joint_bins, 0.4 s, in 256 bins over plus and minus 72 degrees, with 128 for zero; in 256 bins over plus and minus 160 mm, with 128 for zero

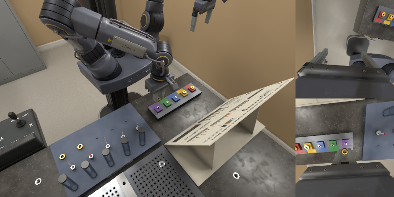R joints 6 33 34 103 -41 65 55, 436 -109 98, 0 0 -100, -12 -99 1, 19. L joints -13 -10 -11 109 -22 82 5, 311 301 239, 0 0 -100, 0 -100 0, 110. Torso joints 495. Base. Camera 762 -464 664, -48 43 -77, 67 74 0

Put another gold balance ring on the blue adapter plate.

108 146 127 110 125 135 142 0 128 128 128 128 128 128 128 255 128 128 128 128
